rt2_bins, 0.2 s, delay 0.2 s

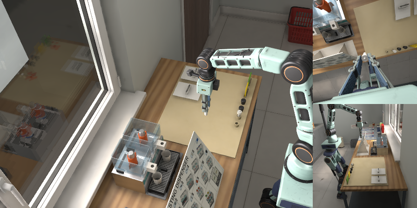R 476 -125 339, 0 0 -100, 1 -100 0, 23. Base. Camera 203 910 1583, 30 -59 -75, -93 -36 -8

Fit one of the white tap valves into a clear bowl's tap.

0 149 160 132 128 128 128 255 128 128 128
